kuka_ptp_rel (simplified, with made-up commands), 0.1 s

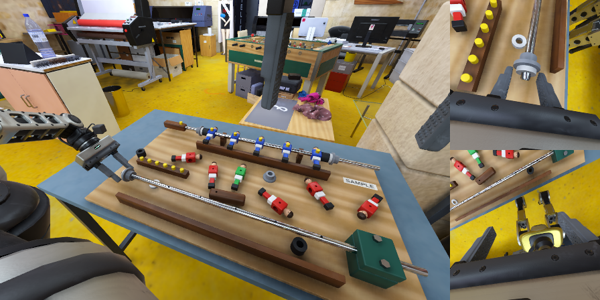R joints 139 8 -88 91 -41 97 -94, 277 37 417, 0 0 -100, 0 -100 0, 110. L joints 62 95 -98 63 150 -84 -128, 267 542 63, 15 -69 -71, -98 -21 0, 43. Torso joints 398. Base. Head 33 39. Camera 112 46 482, 65 42 -63, 54 -84 0

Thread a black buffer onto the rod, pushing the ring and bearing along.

L: PTP_REL {A1 0.62, A2 1.24, A3 1.45, A4 1.71, A5 -1.19, A6 -0.54, A7 1.80}
